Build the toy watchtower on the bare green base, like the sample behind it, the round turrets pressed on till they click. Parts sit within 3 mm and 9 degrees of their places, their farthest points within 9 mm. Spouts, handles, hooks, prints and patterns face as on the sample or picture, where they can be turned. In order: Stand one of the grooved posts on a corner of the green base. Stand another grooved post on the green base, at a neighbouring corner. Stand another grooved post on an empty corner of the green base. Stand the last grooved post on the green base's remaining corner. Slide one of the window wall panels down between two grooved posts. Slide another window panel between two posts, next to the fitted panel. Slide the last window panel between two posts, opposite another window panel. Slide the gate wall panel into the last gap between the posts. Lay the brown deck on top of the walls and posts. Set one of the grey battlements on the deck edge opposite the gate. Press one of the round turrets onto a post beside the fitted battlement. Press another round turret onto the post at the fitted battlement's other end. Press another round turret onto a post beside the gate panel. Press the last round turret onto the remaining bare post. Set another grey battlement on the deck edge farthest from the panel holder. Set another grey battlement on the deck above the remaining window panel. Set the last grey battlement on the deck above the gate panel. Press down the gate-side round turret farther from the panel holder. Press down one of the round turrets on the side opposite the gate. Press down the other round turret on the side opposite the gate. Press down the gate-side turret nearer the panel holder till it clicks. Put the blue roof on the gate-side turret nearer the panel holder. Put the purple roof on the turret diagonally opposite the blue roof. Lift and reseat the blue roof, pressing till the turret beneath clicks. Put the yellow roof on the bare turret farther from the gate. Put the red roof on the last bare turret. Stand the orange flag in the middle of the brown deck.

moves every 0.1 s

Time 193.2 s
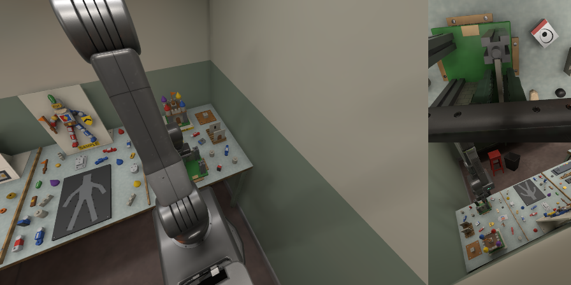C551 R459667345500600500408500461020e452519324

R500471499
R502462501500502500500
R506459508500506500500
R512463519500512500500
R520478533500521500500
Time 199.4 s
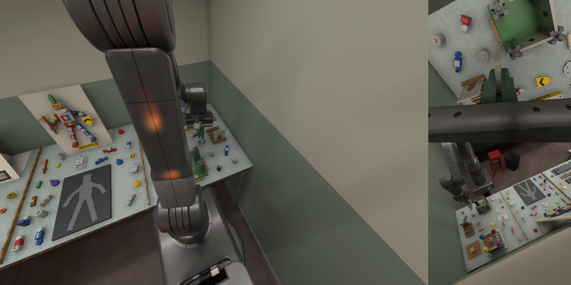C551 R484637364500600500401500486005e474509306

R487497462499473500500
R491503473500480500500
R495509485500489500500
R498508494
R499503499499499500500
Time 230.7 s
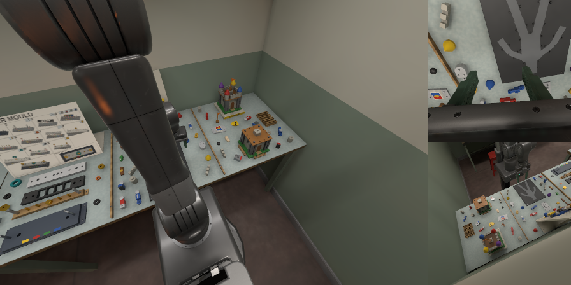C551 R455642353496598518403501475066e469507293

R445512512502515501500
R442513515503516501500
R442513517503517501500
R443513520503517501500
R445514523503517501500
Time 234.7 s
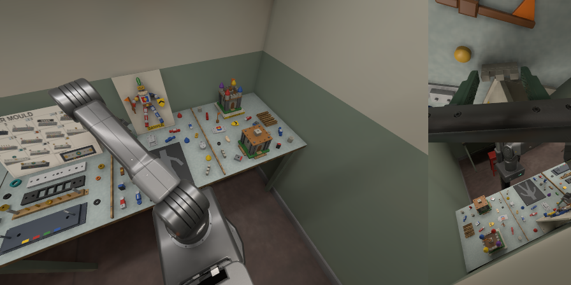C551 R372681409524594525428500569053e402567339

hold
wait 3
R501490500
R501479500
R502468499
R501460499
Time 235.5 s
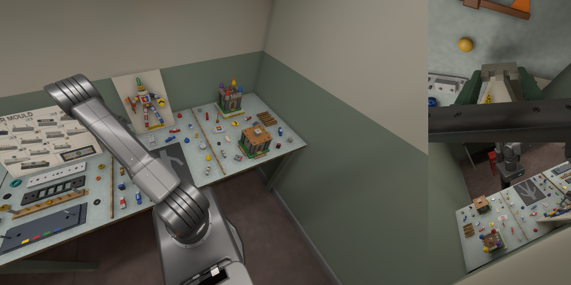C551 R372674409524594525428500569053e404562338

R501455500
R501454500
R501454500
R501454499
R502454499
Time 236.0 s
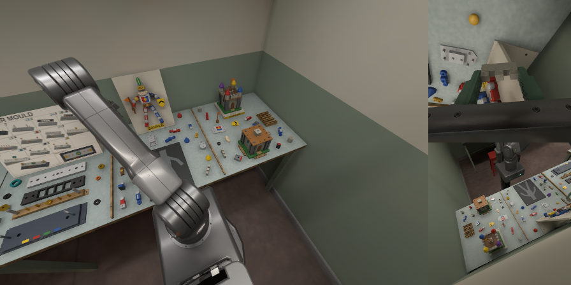C551 R372649409524594525428500569053e410549333

R505454500
R513455500500498500500
R524458499500496500500
R539469498500494500500
R551482498500491500500
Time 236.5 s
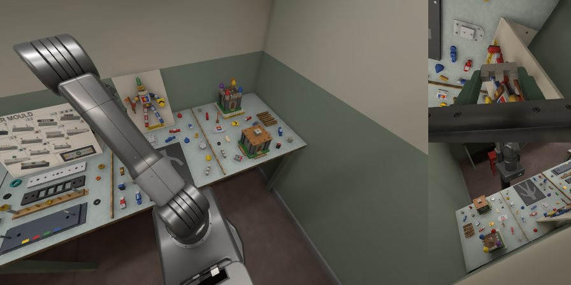C551 R382627409522594526424500565053e422535327

R559495498500489500500
R562503497500489500500
R563506497500489499500
R563506497500489499500
R562506497500489500500
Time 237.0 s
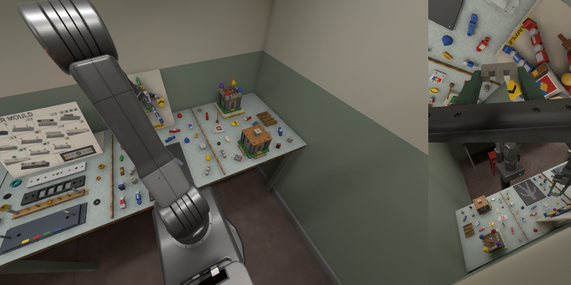C551 R415628408516594530412500547053e441522322

R562506496500489500500
R562506496500489500500
R562506497500489500500
R562506497500489499500
R562507496500489499500
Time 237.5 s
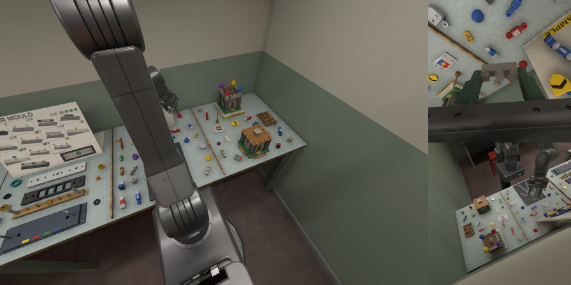C551 R449632406509594533404500527053e458516320

R562506496500489499500
R562506496500490500500
R562506497501489500500
R562506497501489499500
R562506496500489499500
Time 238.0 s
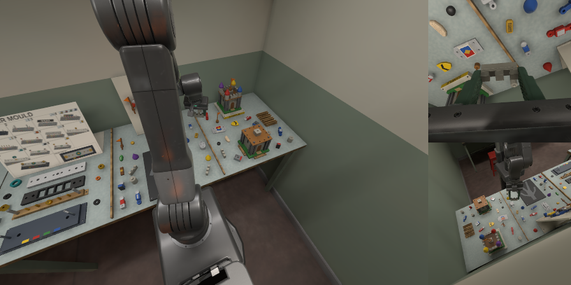C551 R483636405501594535400499506053e473514321

R562507496499489499500
R562507496500489499500
R561506496500488499500
R561506496500488499500
R561506496500489499500
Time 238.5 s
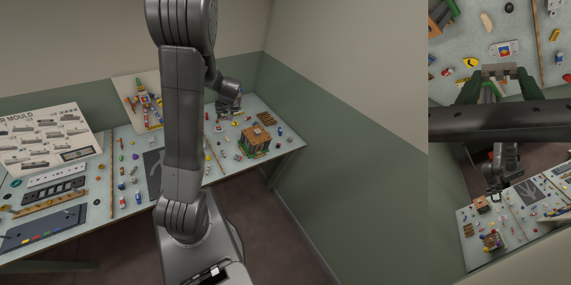C551 R517640403494594534401499485053e489517326

R561507496500489499500
R560506496500489499500
R554505496500490499500
R545504496500491499500
R533503497500493500500
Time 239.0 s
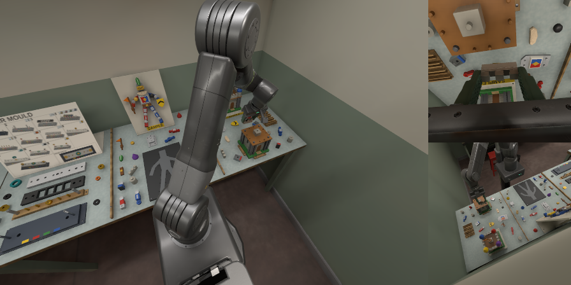C551 R547643401488594532406500466053e508525332

R523502498500496500500
R511501499500498499500
hold
R499499499
hold
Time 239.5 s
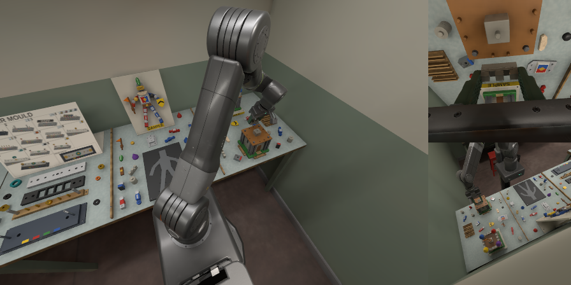C551 R554644401487594532408500462053e512527333

hold
hold
R498499499
hold
R498499499
hold
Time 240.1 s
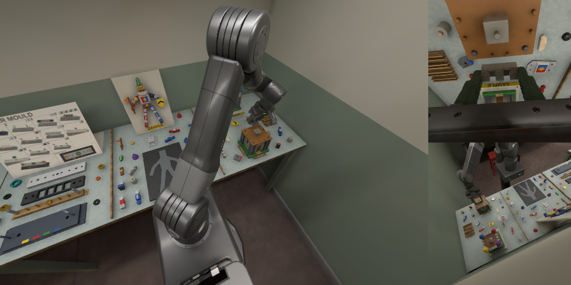C551 R553644401487594532408500462053e511527333

hold
hold
R499506500
R498513500
R498515500500499500500
R498514499
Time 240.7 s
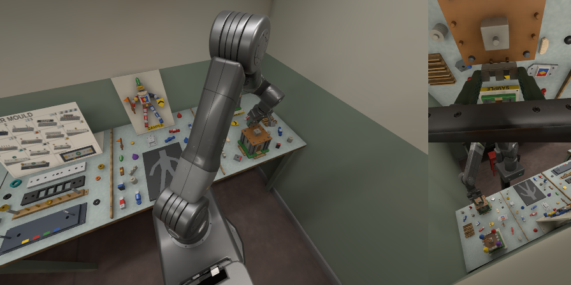C551 R553649401487594532408500461053e513529335

R499511499
R499508499
R500507499
R500508499
R500505499
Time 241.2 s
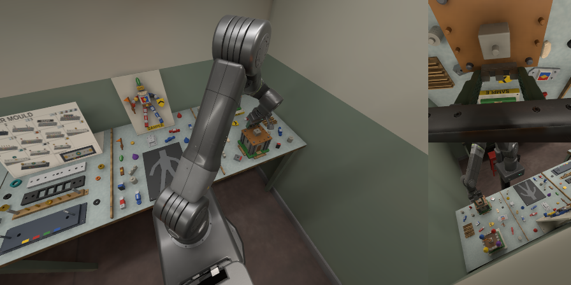C551 R553653402487594532408500461053e514531337

hold
hold
R499499499500500500500
hold
hold
hold
R500499499500500500515
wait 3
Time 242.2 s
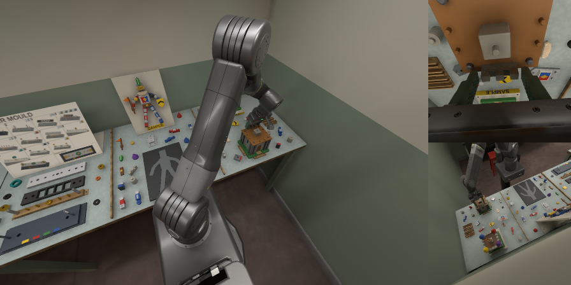C551 R553653402487594532408500461068e514531337

hold
hold
R499497499
R500491499
R501482499
R503472499499501500500
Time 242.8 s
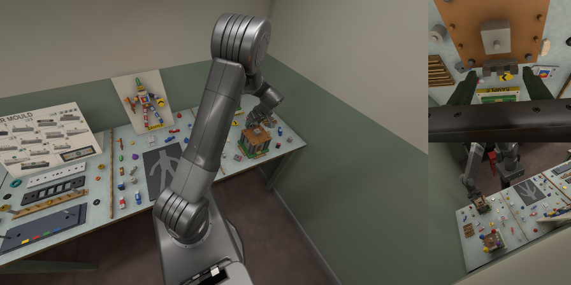C551 R553649402487594532408500461068e513529335

R512470498498504500500
R529478498496508498500
R544494498493511498482
R551510499492513498500
R553520498492514498500
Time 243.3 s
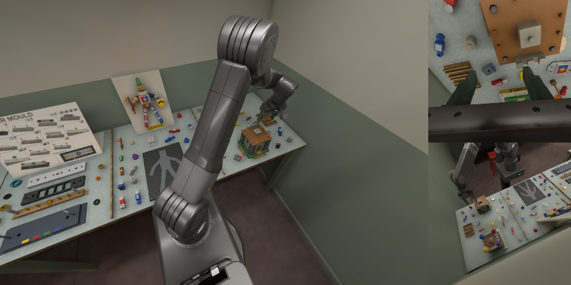C551 R571643401493597524403499476062e518532336

R553523497492514498500
R553523497492514498500
R553523498492515499500
R552523498492515499500
R550523497492514500500
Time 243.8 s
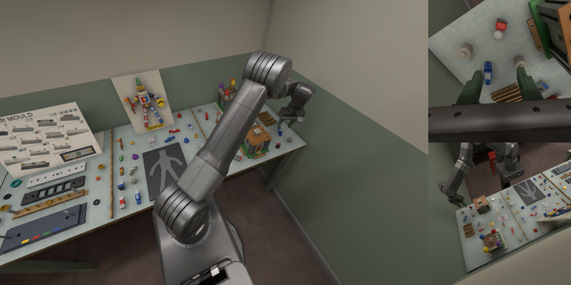C551 R600656400500600509400499504050e535552345

R545524497493512500500
R535526498495509500500
R523525498497506500500
R511520499498504499500
R504514499
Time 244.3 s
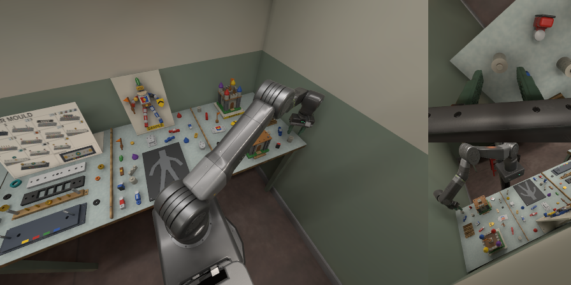C551 R617669399500600500402500520050e547574350

hold
hold
hold
hold
R499506500
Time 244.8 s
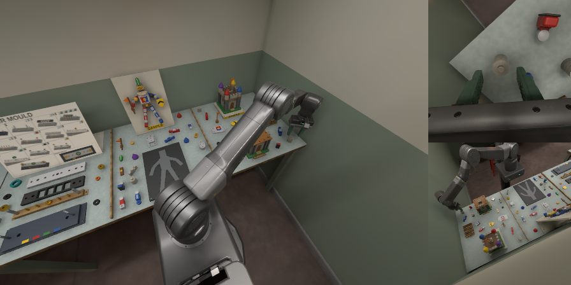C551 R618671399500600500402500520050e547575351

R498514500
R498520499
R499521499
R499518499
R499513499
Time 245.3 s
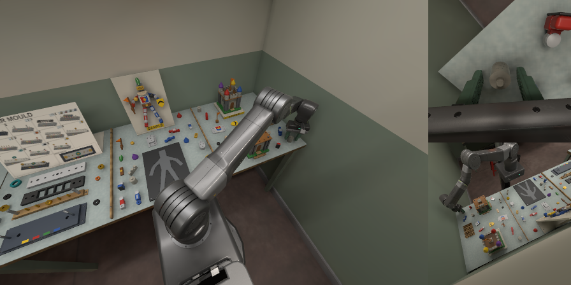C551 R617682399500600500402500520050e548581352

hold
hold
R499499499501500500468
hold
hold
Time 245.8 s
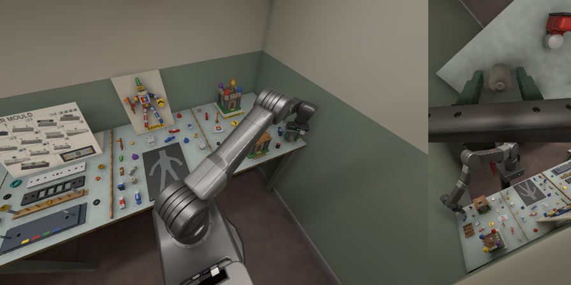C551 R617683399500600500402500520050e549582352

hold
hold
hold
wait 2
R500491500
R499481500
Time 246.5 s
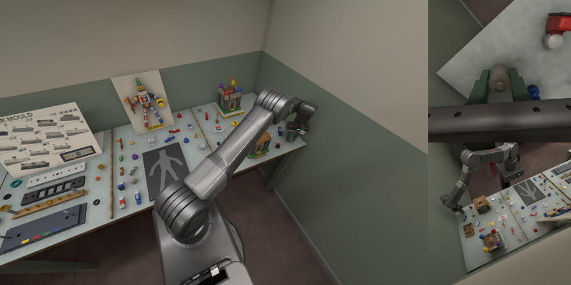C551 R617681399500600500402500520028e548581352

R498470499
R496462498
R489457498
R480457498499501501500
R467462498499503501500
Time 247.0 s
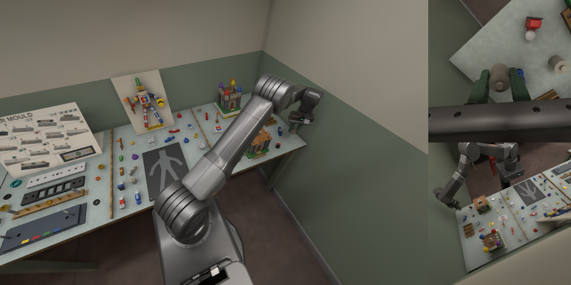C551 R613661399500600500402500521028e543566349

R456469497500503500500
R448475496500503500500
R443480495500504500500
R442483495500505500500
R442483495500504501500
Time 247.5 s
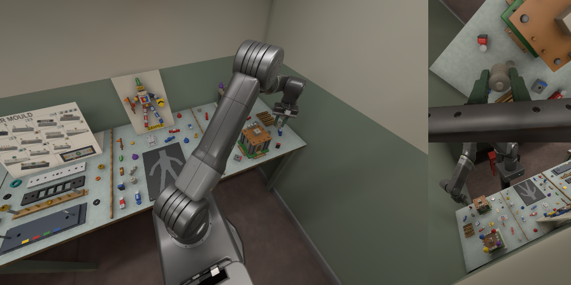C551 R585648397501600500404501528028e525542344

R442483496500504501500
R442483496500504501500
R442485495500504500500
R444489495500504500500
R453501496500503501500
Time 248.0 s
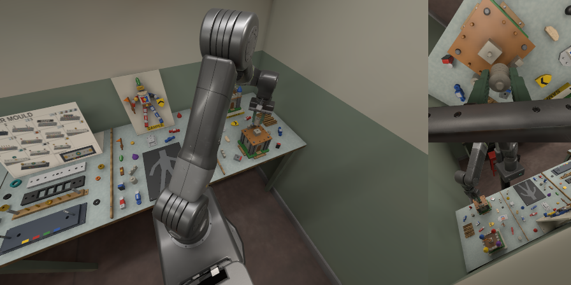C551 R554641395501600500406500535028e506527337

R464512497500503501500
R479517498
R491516499
R498510499
hold
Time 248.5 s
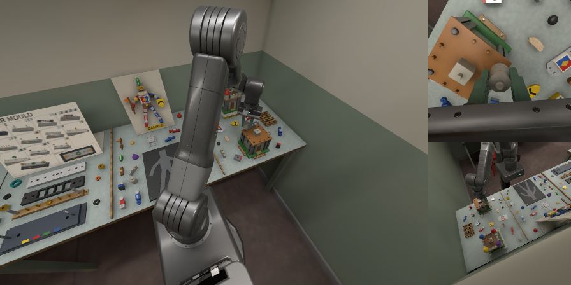C551 R543648394500600500407500538028e502527338

hold
hold
R499506499
R499512499
R499512499
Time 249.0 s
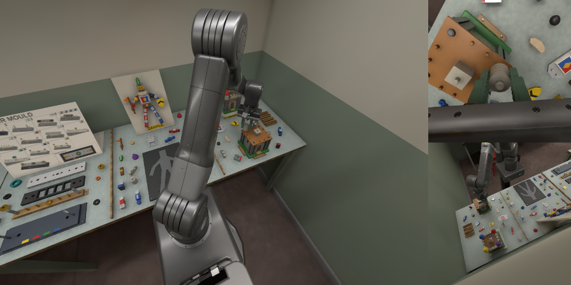C551 R543652394500600500407500538028e503529340

R500508499
R500506499
R501505498
R500506498
R500507499
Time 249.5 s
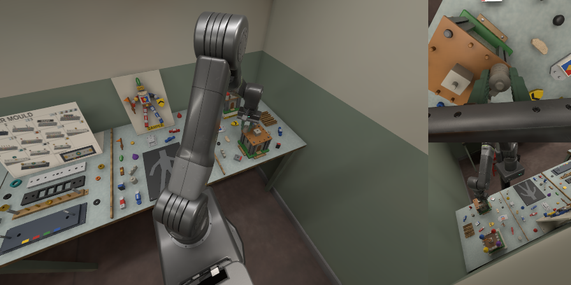C551 R544654395500600501407500538028e504530342

R499511499
R499514499
R499514499
hold
hold
R500507499
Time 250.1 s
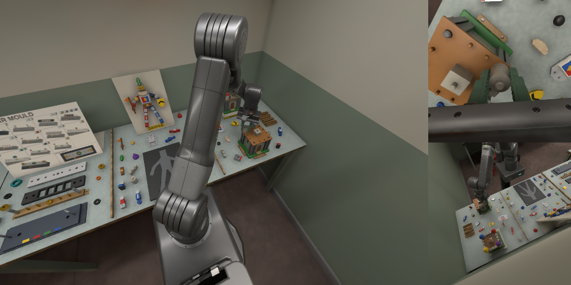C551 R544655395501600500407500538028e504531343

R500502499500500501516
R500501499
hold
hold
hold
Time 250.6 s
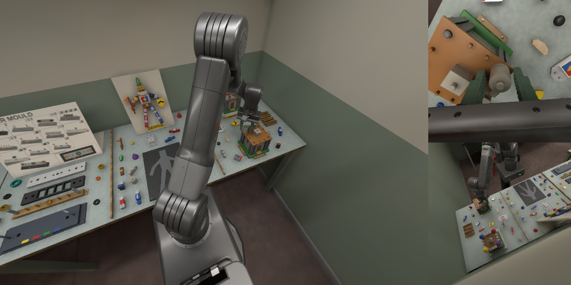C551 R543655394500600500407500538044e504530342

hold
R499497499
R499490499
R499481499
R499470498
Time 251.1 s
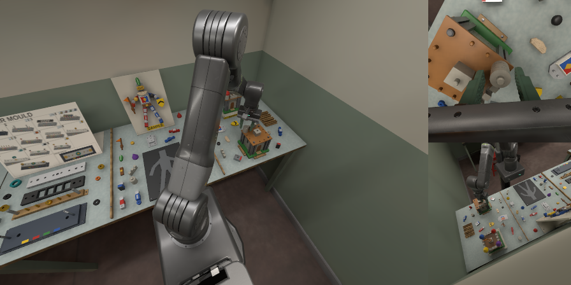C551 R543651394500600500407500538044e503529340

R495463497500498500500
R479469490500493500500
R462481483500487500506
R451496478500483500500
R446508476500482500500
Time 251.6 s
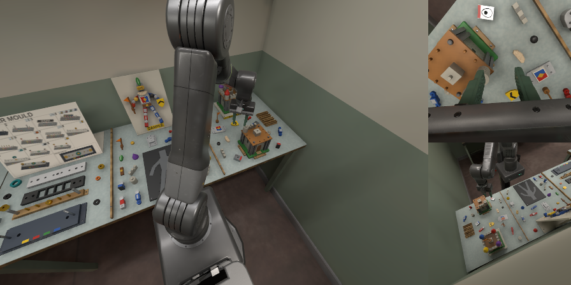C551 R529639388500600501402500521044e493519328

R444513476500481500500
R444513476500481500500
R444513475500481500500
R444513475500481500500
R444513475500481501500
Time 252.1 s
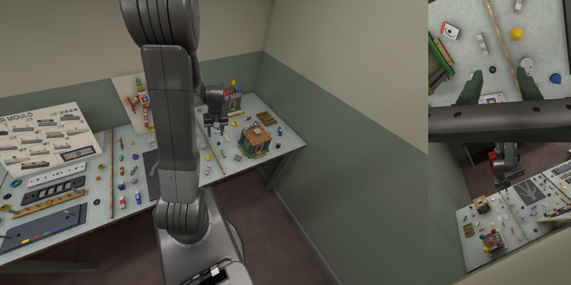C551 R499646375501600501401501484050e479514321

R444512475500481501500
R444513475500480500500
R444513475500480500500
R444513476500481501500
R444513476499481501500
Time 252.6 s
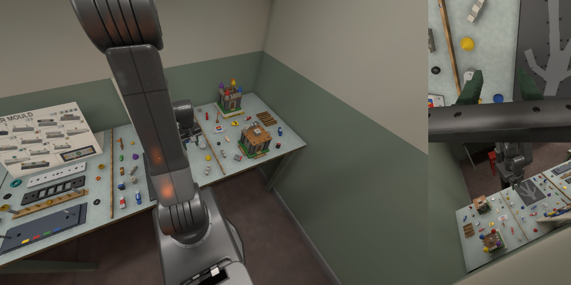C551 R468654361501600501414501449050e465513317

R444513476499481501500
R443513476500481501500
R443513476500481501500
R444513476500481501500
R444513476500481501500
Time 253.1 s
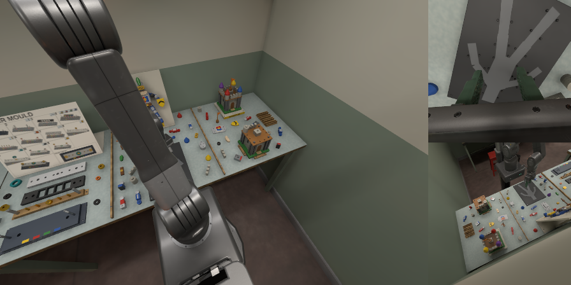C551 R438661348501600501438501422050e446516314

R443513476500480501500
R443514476499481501500
R445513477499482501500
R451511479500483501500
R458510482500485501500
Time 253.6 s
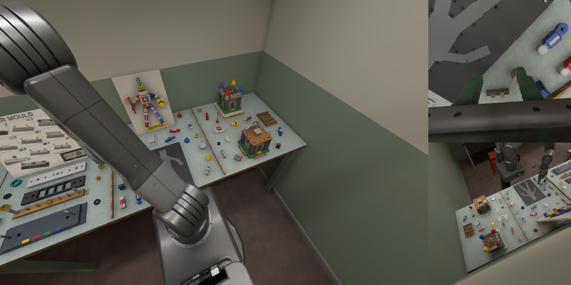C551 R409668335500600500469501405050e426523307

R468508487500489500500
R478505492500493500500
R490502496
R498500499499499501500
hold
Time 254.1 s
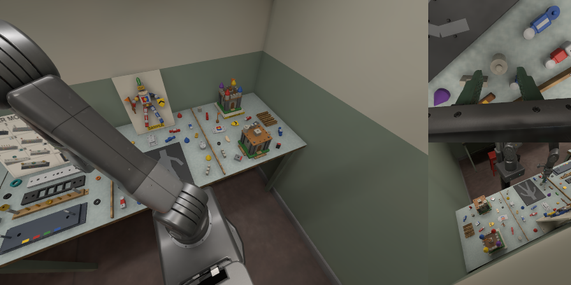C551 R398671331500600500481500402050e420526304

hold
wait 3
R502500500
hold
hold
hold
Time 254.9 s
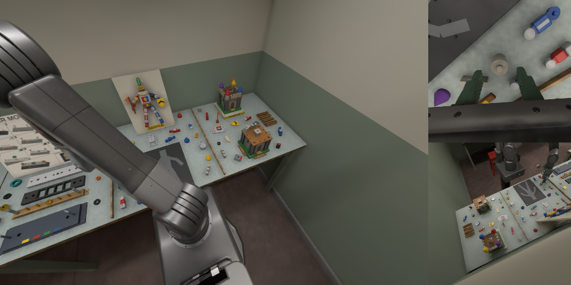C551 R399671331500600500481500402050e420526304

R501506500
R501514500
R501520500
R501522500
R501518500
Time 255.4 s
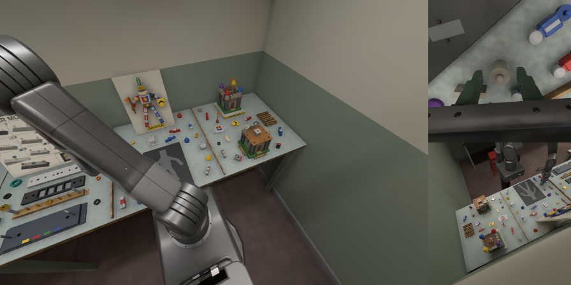C551 R399680331500600500481500402050e413532307

R501512500
R501506499
hold
hold
R501499500500500500468
hold
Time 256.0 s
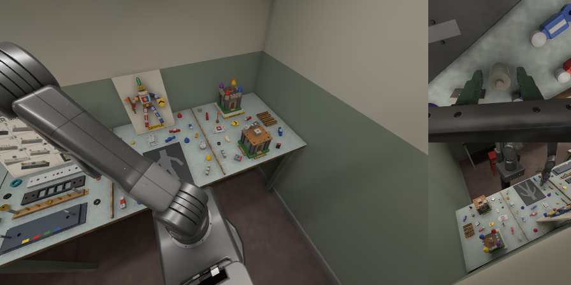C551 R399682331500600500481500402050e410535308

hold
hold
hold
hold
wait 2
R501490500
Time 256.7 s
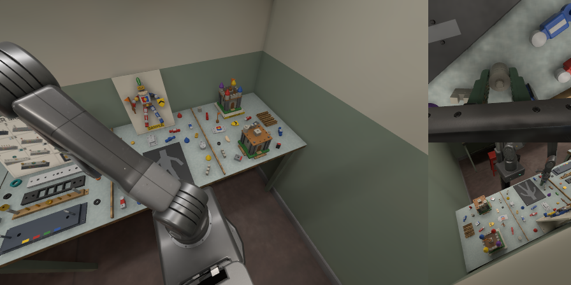C551 R399682331500600500481500402028e410535308

R502480500
R506470502
R513464505
R530469512500501500500
R547479520500502500500
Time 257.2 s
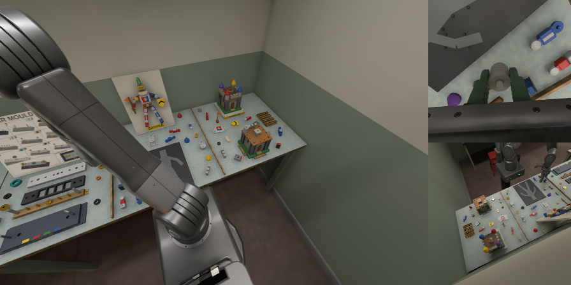C551 R408666335500600500480500402028e425523306

R556485524
R557486525501502499500
R557486524501502499500
R557487524
R557487525500502500500
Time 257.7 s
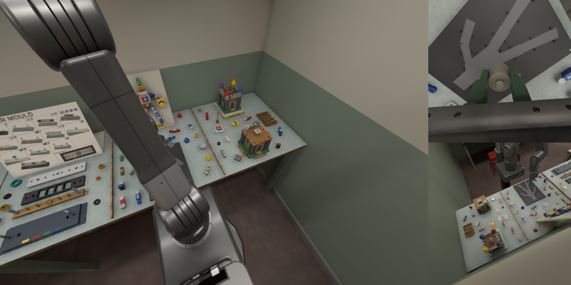C551 R438659348499600500477499403028e446516312

R557487525500502499500
R557487525501502499500
R557486524
R557486524500502499500
R557487525
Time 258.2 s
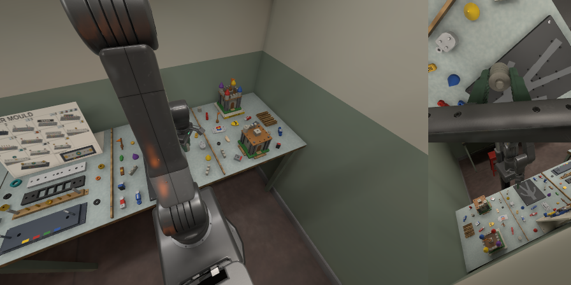C551 R469651362499600499473499404028e465513316

R557487526501502499500
R557487525
R557487525500501498500
R557487525500502498500
R557486525500502499500
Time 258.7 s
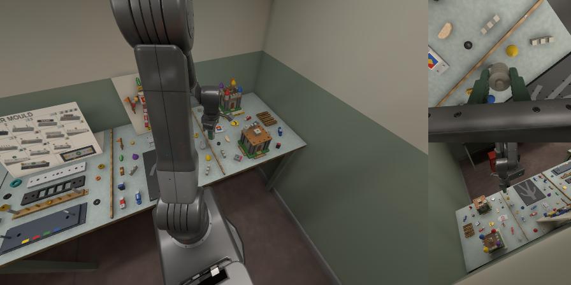C551 R500644375500600500470500405028e479514320

R557486524500502499500
R557487525500502499500
R556487525
R556487525500502499500
R556486524
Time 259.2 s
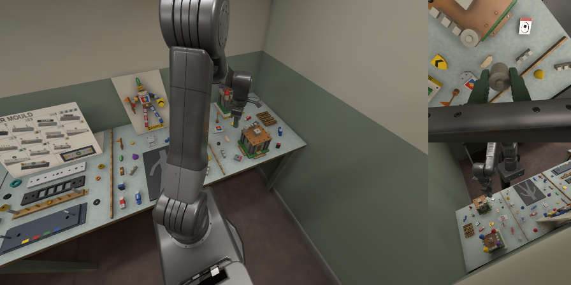C551 R531637389500600499466499406028e492518328

R555486524501502500500
R555488523
R555495523500502499500
R551505522
R538521516
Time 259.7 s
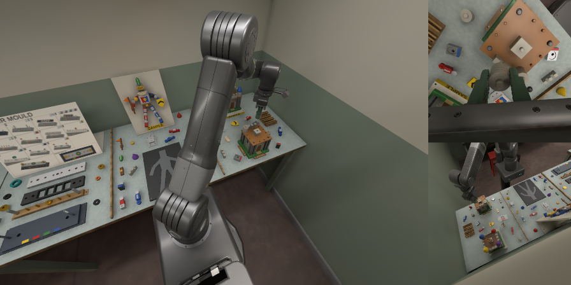C551 R560636402500600499464499407028e508529339

R523531509501501499500
R510529504
R503521501
R500511499
hold
